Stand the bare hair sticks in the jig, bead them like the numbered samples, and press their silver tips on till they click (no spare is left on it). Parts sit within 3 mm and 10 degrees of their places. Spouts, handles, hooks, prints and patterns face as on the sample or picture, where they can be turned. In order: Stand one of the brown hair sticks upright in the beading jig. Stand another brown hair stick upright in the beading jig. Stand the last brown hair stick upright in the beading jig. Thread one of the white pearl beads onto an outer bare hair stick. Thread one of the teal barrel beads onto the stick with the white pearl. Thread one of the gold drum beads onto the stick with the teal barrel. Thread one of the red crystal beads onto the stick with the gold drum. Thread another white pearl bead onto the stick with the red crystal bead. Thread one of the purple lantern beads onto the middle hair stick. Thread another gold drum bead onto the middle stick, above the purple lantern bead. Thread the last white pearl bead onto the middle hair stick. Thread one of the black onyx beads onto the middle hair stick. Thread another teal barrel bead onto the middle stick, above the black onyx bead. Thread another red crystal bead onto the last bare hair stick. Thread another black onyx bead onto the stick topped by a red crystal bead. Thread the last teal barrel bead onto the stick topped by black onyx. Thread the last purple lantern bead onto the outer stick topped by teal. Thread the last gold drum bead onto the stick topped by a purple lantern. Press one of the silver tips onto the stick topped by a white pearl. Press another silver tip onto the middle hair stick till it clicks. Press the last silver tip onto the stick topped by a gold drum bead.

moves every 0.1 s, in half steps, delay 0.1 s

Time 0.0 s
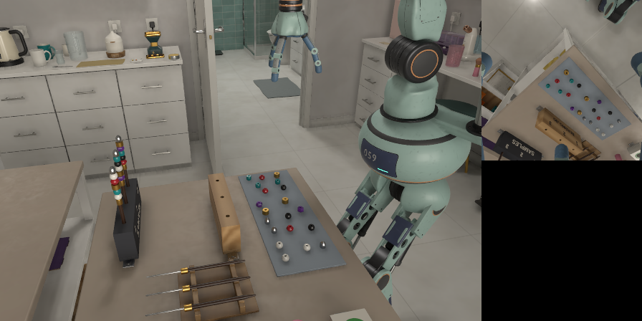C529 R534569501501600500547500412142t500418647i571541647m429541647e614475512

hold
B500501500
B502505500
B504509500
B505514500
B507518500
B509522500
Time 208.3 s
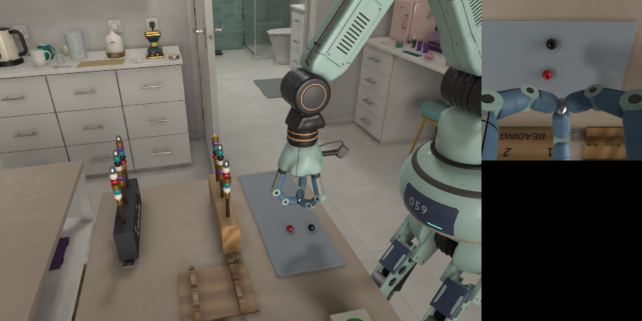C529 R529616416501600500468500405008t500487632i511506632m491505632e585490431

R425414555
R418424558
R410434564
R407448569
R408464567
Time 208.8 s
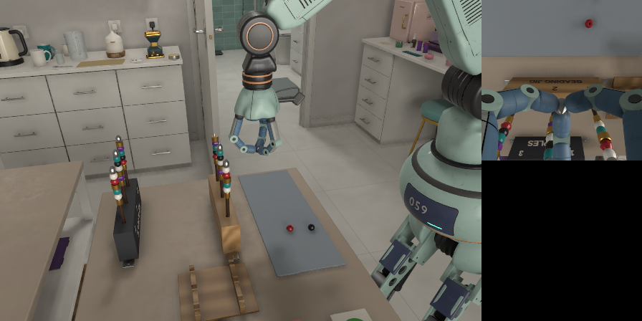C529 R507594432500600500467500406008t500487632i511506632m491505632e583490438

R410476564
R428486552
R454494535
R475498518
hold
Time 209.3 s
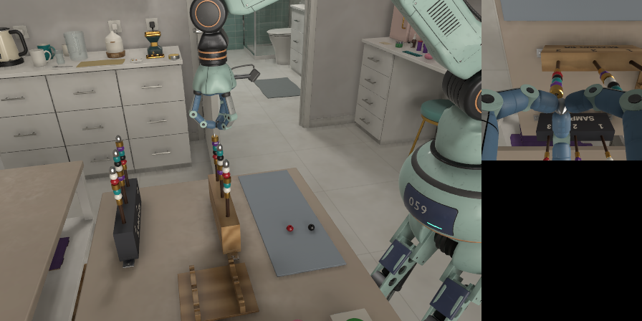C529 R486587447501600500467500406008t500487632i511506632m491505632e569500444

hold
hold
R500500500
R500502500
R498508499
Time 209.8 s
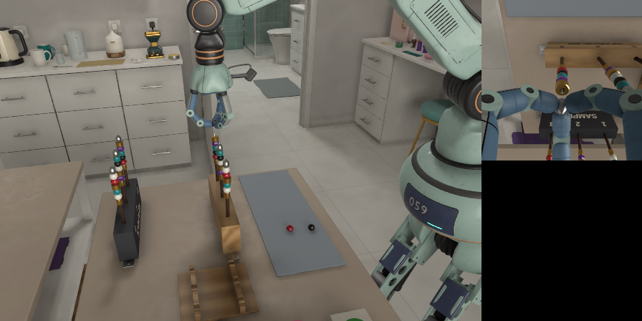C529 R485587448500600500467500406008t500487632i511506632m491505632e569501445

R498514499
R498514499
R498514499
R500512500
R500510500500500497500
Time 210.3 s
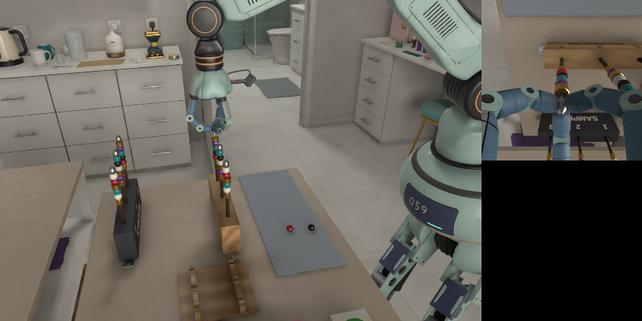C529 R485591448500600500467500406008t500487632i511506632m491505632e568502445

R500508500
R500508500500500500500
R500506500
R501504498
R500504500
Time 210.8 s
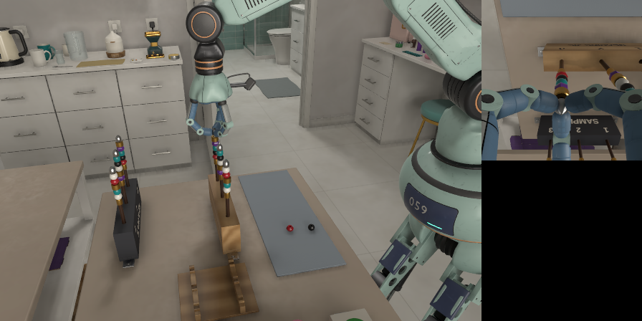C529 R485593448501600500467500406008t500487632i511506632m491505632e567503445

hold
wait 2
Rt500509494i489493492m512494491
Rt500514490i482489485m518490484
R501502498t500514490i481489484m519490483
hold
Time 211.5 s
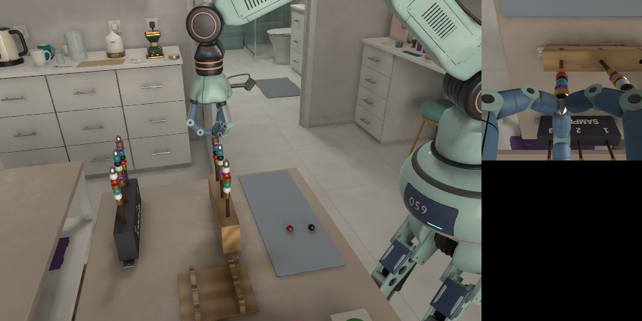C529 R485593448501600500467500406008t500488631i511506631m491505631e567503445

R500504500
R500508500
R500510500
R500512500
R500514500
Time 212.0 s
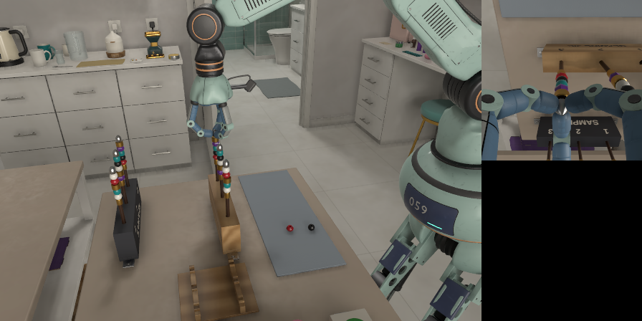C529 R485594448501600500467500406008t500488631i511506631m491505631e567503445

R498514499
R498518499
R499522502
R499500502
hold
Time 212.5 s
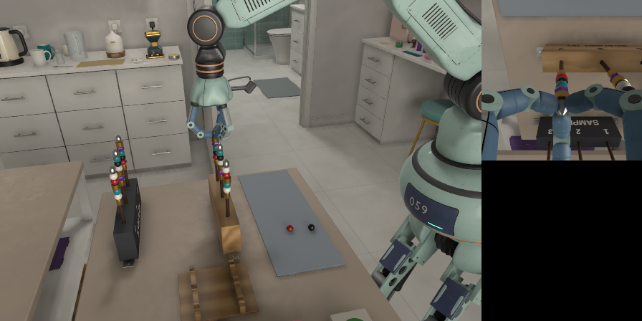C529 R485594448501600500467500406008t500488631i511506631m491505631e566503445

Ri480489483m519489482
hold
R500502500
hold
R500502500t500510493i486492489m515492488
Rt500503498i495497497m505497497
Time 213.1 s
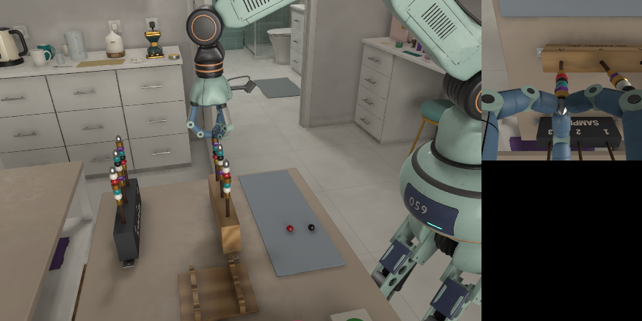C529 R485594448501600500467500406008t500488631i511506631m491505631e566503445

Rt500499500i501500500m499500500
Rt500496500i503502500m497502500
Rt500495500i505503500m494503500
Rt500492501i507504500m491505500
Rt500495501i505503501m494504501
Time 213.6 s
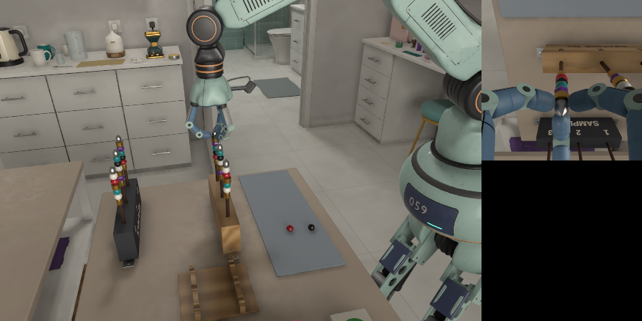C529 R485594448501600500467500406017t500483631i514508632m487507632e566503445

hold
hold
hold
R502498504
R504498508
R502498507
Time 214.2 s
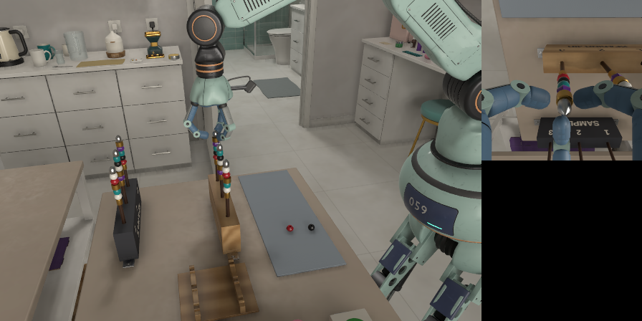C529 R485594448501600500467500406026t500479632i518511632m482510632e567503445

R499498504
R498500503
R496500502
R495500503
R496500505
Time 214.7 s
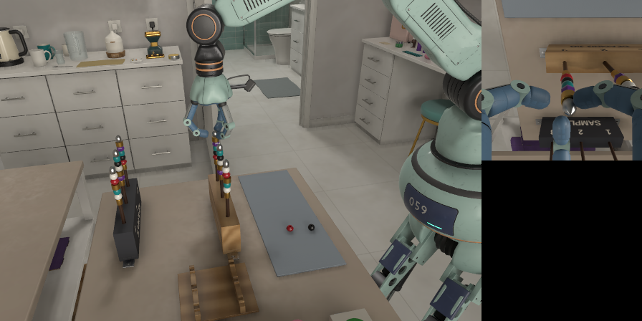C529 R484594449501600500467500406026t500479632i518511632m482510632e566503445

R498500503
hold
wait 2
R501500498
R502498497
R503494492
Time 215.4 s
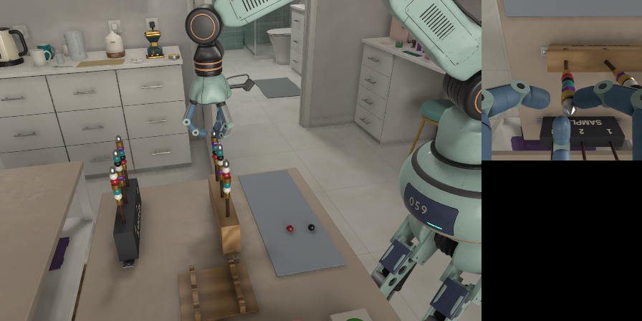C529 R484594450501600500467500406026t500479632i518511632m482510632e566503445

R502492491
R501494493
hold
hold
hold
R503504502
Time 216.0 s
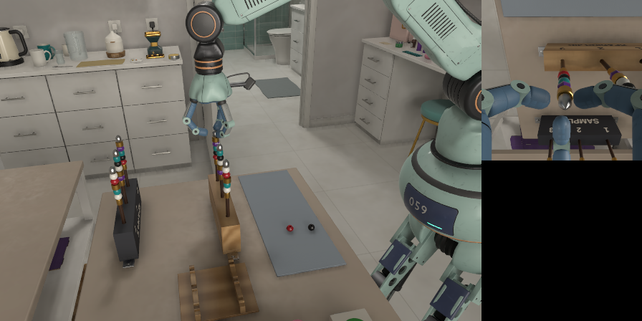C529 R484592448501600500467500406026t500479632i518511632m482510632e567503445

R506508505
R503508505
R499504504
R496502505
R495500503
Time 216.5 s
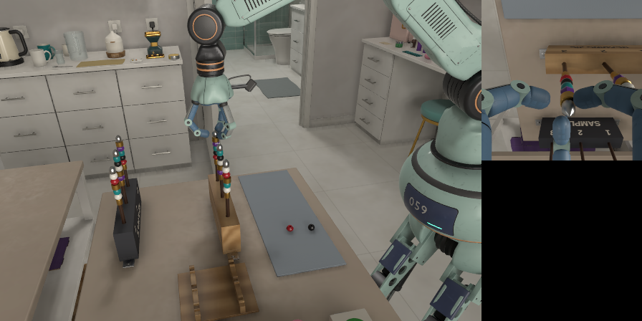C529 R485594449501600500467500406026t500479632i518511632m482510632e567502445

R495500503
R495500503
hold
R499500502
R499500502
hold
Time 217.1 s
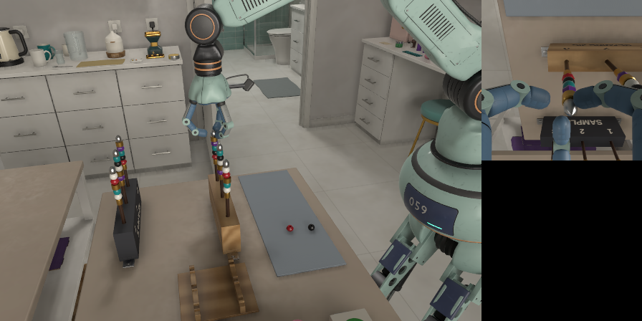C529 R484594450501600500467500406026t500479632i518511632m482510632e566503446

R503500500
R505498497
R503494492
R500490490
hold
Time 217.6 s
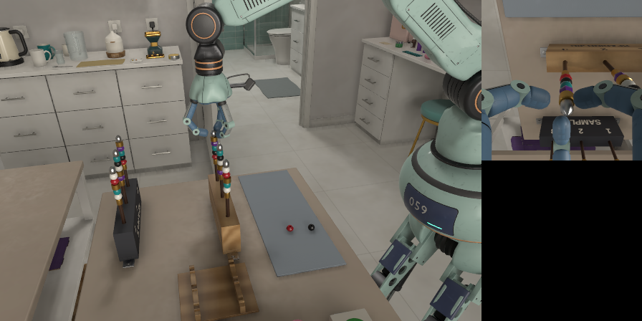C529 R484593449501600500467500406026t500479632i518511632m482510632e566503445

R500498497
hold
hold
R501490498t500494500i505503500m495503500
R501478498t500487503i514508507m485509507
R504470498t500485507
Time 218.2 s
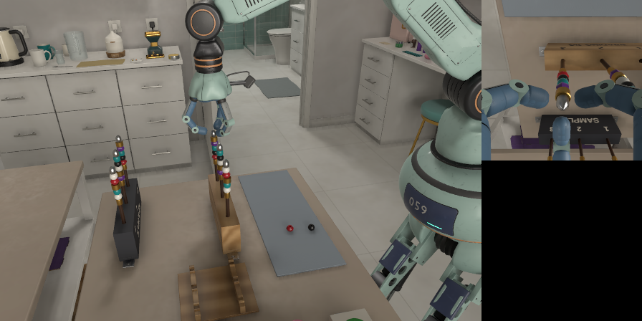C529 R484591448501600500467500406032t500476632i521512633m480512633e567502445

R512466497
R538460494
R565454493
R584456490i501501500
R588460489
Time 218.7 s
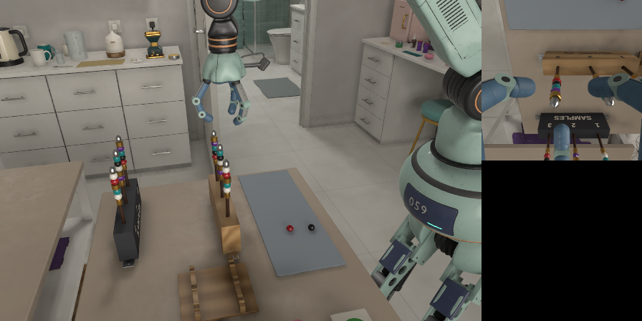C529 R495580447500600500467500406059t500463639i532518639m467519639e576494444

R567472492
R542482495t500499500
R518492497
hold
hold
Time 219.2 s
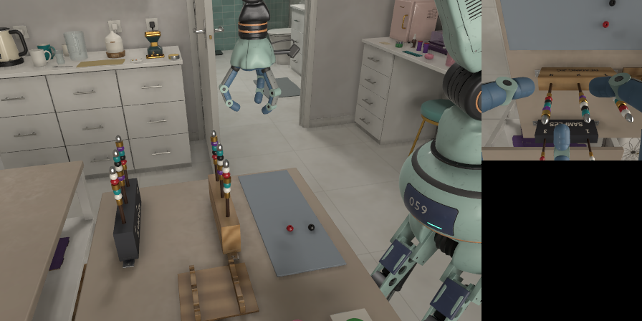C529 R508574445501600500467500406060t500462639i533519639m467519639e591485443

hold
hold
hold
hold
hold
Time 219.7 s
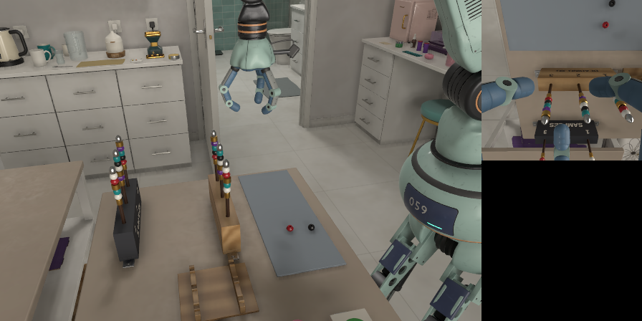C529 R508575445501600500467500406060t500462639i533519639m467519639e590485443

hold
hold
hold
hold
hold
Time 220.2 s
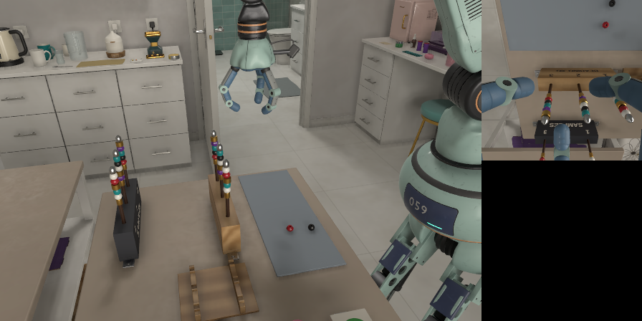C529 R508575445501600500467500406060t500462639i533519639m467519639e590485443

done
